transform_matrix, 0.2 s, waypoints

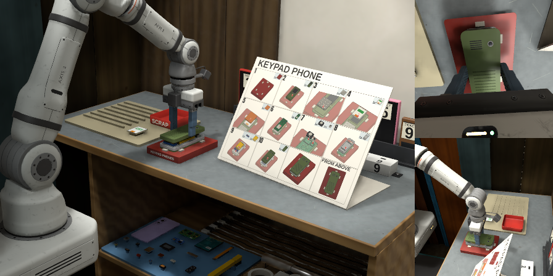R 544 -32 65, -1 1 -100, 0 -100 -1, 57. Camera -701 -1145 665, 72 59 -35, 64 -77 1
matrix: 1.000 0.000 -0.005 0.544 0.000 -1.000 0.006 -0.032 -0.005 -0.006 -1.000 0.065; gripper: 0.057

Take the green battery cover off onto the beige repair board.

matrix: 1.000 0.000 -0.006 0.544 0.000 -1.000 0.006 -0.032 -0.006 -0.006 -1.000 0.075; gripper: 0.049
